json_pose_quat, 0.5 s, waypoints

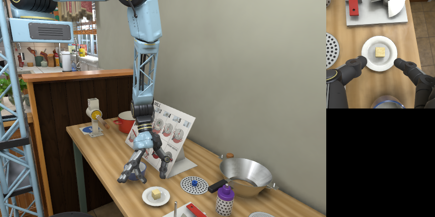R 358 -446 81, -9 -53 -85, -99 10 4, 56, tips 0 -41 176, 30 124 157, 0 39 178, -30 122 159. Camera -10 -1066 592, 52 80 -30, 84 -54 3
{"arm": {"position": [0.358, -0.446, 0.081], "rotation": [0.219, 0.648, -0.709, 0.170], "gripper": 0.056, "thumb": [0.000, -0.041, 0.176], "index": [0.030, 0.124, 0.157], "middle": [0.000, 0.039, 0.178], "ring": [-0.030, 0.122, 0.159]}}

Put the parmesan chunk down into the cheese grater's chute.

{"arm": {"position": [0.355, -0.476, 0.040], "rotation": [0.217, 0.652, -0.705, 0.175], "gripper": 0.024, "thumb": [0.000, -0.023, 0.176], "index": [0.030, 0.125, 0.157], "middle": [0.000, 0.022, 0.178], "ring": [-0.030, 0.124, 0.157]}}
